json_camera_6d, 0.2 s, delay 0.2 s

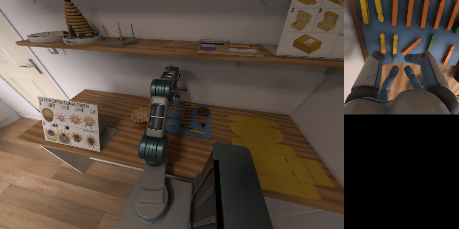R 5 -93 943, 0 73 69, -80 41 -43, 28, tips 0 -23 157, 23 0 158, 0 24 157, -23 0 157. Base. Head -78 44. Camera 675, 0 -72 -69
{"arm": {"position": [0.005, -0.093, 0.943], "rotation": [0.597, 0.553, -0.582, -0.802, 0.410, -0.433], "gripper": 0.028, "thumb": [0.000, -0.023, 0.157], "index": [0.023, 0.000, 0.158], "middle": [0.000, 0.024, 0.157], "ring": [-0.023, 0.000, 0.157]}, "base": [0.000, 0.000, 0.000], "head": [-1.361, 0.767]}

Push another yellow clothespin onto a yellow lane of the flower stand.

{"arm": {"position": [0.035, -0.083, 0.979], "rotation": [0.501, 0.601, -0.622, -0.865, 0.350, -0.359], "gripper": 0.028, "thumb": [0.000, -0.024, 0.158], "index": [0.023, 0.000, 0.158], "middle": [0.000, 0.023, 0.158], "ring": [-0.023, 0.000, 0.157]}, "base": [0.000, 0.000, 0.000], "head": [-1.360, 0.767]}
